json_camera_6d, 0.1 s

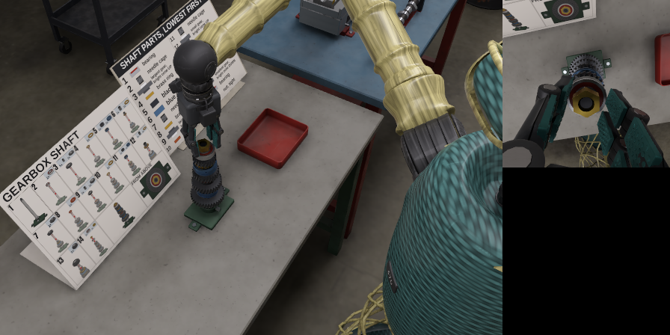R -111 -62 1285, 0 64 77, 86 -39 33, 42. Base. Camera 1223, 0 -64 -77
{"arm": {"position": [-0.111, -0.062, 1.285], "rotation": [-0.509, -0.664, 0.548, 0.861, -0.391, 0.325], "gripper": 0.042}, "base": [0.000, 0.000, 0.000]}

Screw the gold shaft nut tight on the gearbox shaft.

{"arm": {"position": [-0.111, -0.062, 1.285], "rotation": [-0.820, -0.441, 0.365, 0.573, -0.631, 0.523], "gripper": 0.042}, "base": [0.000, 0.000, 0.000]}
